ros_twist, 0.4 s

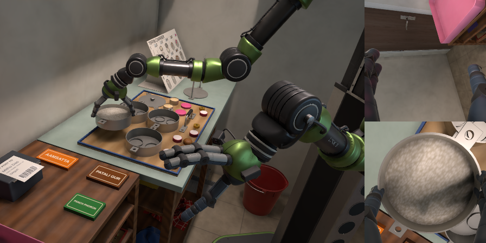R 686 -348 105, 7 -23 -97, -98 -19 -3, 126, tips 0 -72 146, 12 80 143, -12 80 143. L 565 318 324, 92 18 -34, -33 -6 -94, 126, tips 0 75 145, 12 -74 147, -12 -74 147. Base. Camera 672 670 663, -22 -84 -49, -97 19 12

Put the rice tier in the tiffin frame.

right_twist: {linear: {x: -0.145, y: -0.165, z: 0.064}, angular: {x: 0.00, y: 0.00, z: 0.00}}
right_gripper: {position: 0.120}
right_thumb: {thumb_x: 0.000, thumb_y: 0.000, thumb_z: 0.000}
right_index: {index_x: 0.000, index_y: 0.000, index_z: 0.000}
right_middle: {middle_x: 0.000, middle_y: 0.000, middle_z: 0.000}
left_twist: {linear: {x: 0.000, y: -0.001, z: 0.000}, angular: {x: 0.00, y: 0.00, z: 0.00}}
left_gripper: {position: 0.126}
left_thumb: {thumb_x: 0.000, thumb_y: 0.000, thumb_z: 0.000}
left_index: {index_x: 0.000, index_y: 0.000, index_z: 0.000}
left_middle: {middle_x: 0.000, middle_y: 0.000, middle_z: 0.000}
cmd_vel: {linear: {x: 0.000, y: 0.000}, angular: {z: 0.000}}
